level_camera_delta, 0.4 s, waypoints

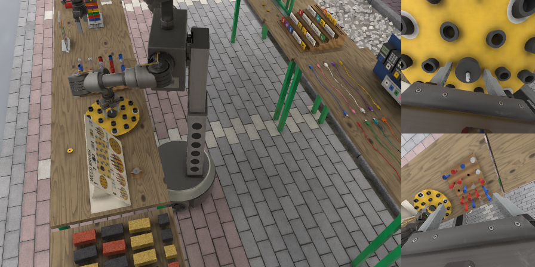R -637 1126 1790, 0 100 0, 0 0 100, 110. L -461 1484 1431, 0 100 0, 77 0 64, 72. Base. Camera 2343, 3 75 66, 100 -4 0

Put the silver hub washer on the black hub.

R500500499 L501450498500485500482 B500500500
